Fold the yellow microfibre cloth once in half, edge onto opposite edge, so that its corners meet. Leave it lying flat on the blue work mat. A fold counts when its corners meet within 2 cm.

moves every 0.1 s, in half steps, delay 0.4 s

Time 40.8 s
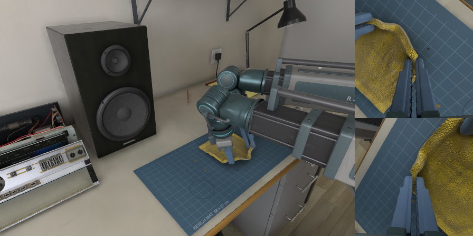C529 R564610396534592481412539527005e566553397 L544611380530593524492527404004e544553348

R503494499487504505500 L500492500503500497500
R502492501479506509500 L499490502504500495500
R499490502475508513500 L499490502505498493500
R498488504478516512500 L498488504502488490500
R498488506484526508500 L496488505500480485500
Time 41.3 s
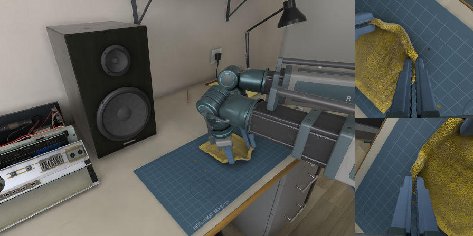C529 R564610396533592479412538527005e566553398 L544611380530592524492528404004e544553348

R495488507487532505500 L494486508496476483500
R492486508487532505500 L494486510496474483500
R493486512488532504500 L494486510494472482500
R492488514490534502500 L491488511494472482500
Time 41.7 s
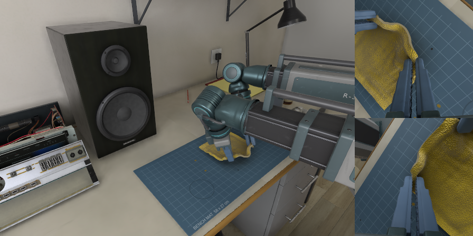C529 R564608397521589460411535530005e571552407 L543609381535589528499530405004e541552347

R489488515493534501500 L489488515492472482500
R489490515493534501500 L489488517491472481500
R489490517494534500500 L486490518490472483500
R488492519496534498500 L485492520489472485500
